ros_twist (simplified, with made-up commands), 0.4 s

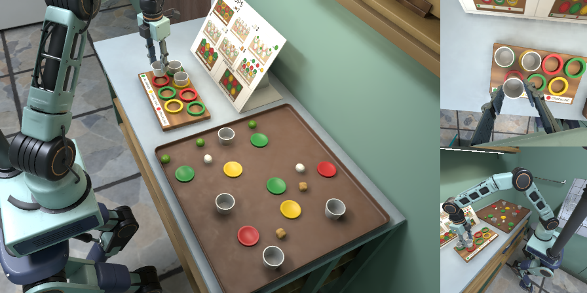R 444 390 109, 1 0 -100, 36 -93 0, 49. Base. Camera 135 -652 918, 31 57 -76, 89 -45 4

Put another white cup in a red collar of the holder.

twist: {linear: {x: -0.001, y: -0.006, z: -0.081}, angular: {x: 0.00, y: 0.00, z: 0.00}}
gripper: {position: 0.045}
cmd_vel: {linear: {x: 0.000, y: 0.000}, angular: {z: 0.000}}
